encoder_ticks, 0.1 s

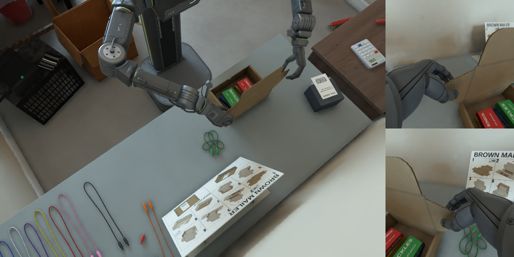R joints 102 45 -108 83 111 -29 42, 651 -135 959, -2 67 -75, 100 2 -1, 23, tips 13 23 104, 18 58 105, 3 59 105, -10 59 103, -23 61 92. L joints 97 52 -100 86 104 -33 45, 643 171 958, 2 -67 -74, -100 -3 0, 22, tips 13 -23 104, 18 -57 105, 3 -59 105, -10 -59 102, -23 -61 92. Torso joints 621. Base. Camera 908 -492 1939, -27 20 -94, 56 83 1
3208,2564,821,2994,3310,1716,2526,23,13,23,104,18,58,105,3,59,105,-10,59,103,-23,61,92,3152,2636,911,3029,3228,1675,2558,22,13,-23,104,18,-57,105,3,-59,105,-10,-59,102,-23,-61,92,621,0,0,2048

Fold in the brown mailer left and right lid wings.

3209,2559,818,2996,3303,1721,2535,26,13,20,104,18,59,105,3,59,105,-10,60,103,-23,61,92,3153,2631,909,3029,3221,1677,2569,27,13,-20,105,18,-59,105,3,-59,105,-10,-60,102,-23,-62,92,622,0,0,2048
